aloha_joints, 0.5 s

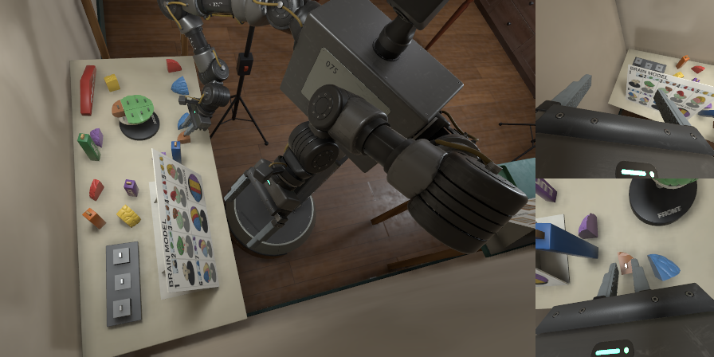R joints 37 64 -115 125 35 -69 -88, 311 -390 885, 46 -20 -87, -40 -91 0, 24. L joints 129 5 -102 127 -83 -13 5, 512 60 1331, 71 -1 -71, -32 -89 -31, 110. Torso joints 919. Base. Camera 690 130 1955, -41 -15 -90, -71 68 21
[2.247, 0.081, -1.784, 2.214, -1.454, -0.225, 0.095, 1.00, 0.639, 1.116, -2.012, 2.173, 0.604, -1.211, -1.538, 0.22, 0.919, 0.000, 0.000, 0.000]

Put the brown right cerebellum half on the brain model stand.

[2.249, 0.083, -1.783, 2.213, -1.453, -0.223, 0.092, 1.00, 0.650, 1.081, -2.029, 2.091, 0.523, -1.174, -1.434, 0.22, 0.918, 0.000, 0.000, 0.000]
